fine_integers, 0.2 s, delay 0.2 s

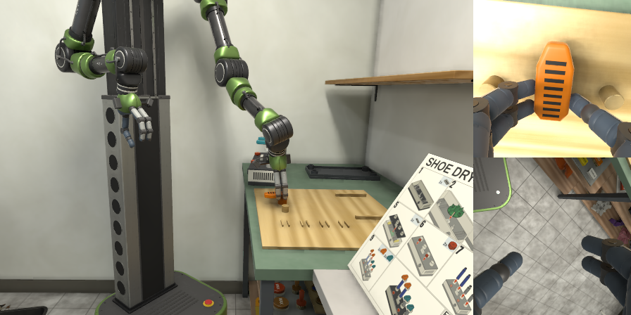R 200 -220 238, 37 0 -93, 93 0 37, 60, tips 0 -39 145, 12 38 146, -12 38 146. L 503 127 49, 10 8 -99, -63 78 0, 29, tips 0 24 145, 12 -23 146, -12 -23 147. Base. Camera 1068 -802 396, -62 76 -21, 77 64 1
19968,-21978,23826,20145,20147,3873,5961,0,-3909,14507,1152,3762,14625,-1151,3761,14625,50301,12651,4853,-10090,28490,646,2938,0,2356,14468,1151,-2260,14648,-1151,-2323,14670,0,0,0

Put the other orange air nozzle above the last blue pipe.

19973,-21979,23828,20134,20139,3874,6003,0,-3957,14490,1151,3739,14640,-1151,3739,14640,49728,14652,11846,-9764,28394,631,1438,0,755,13962,1151,-860,14253,-1152,-821,14174,-3,2,1
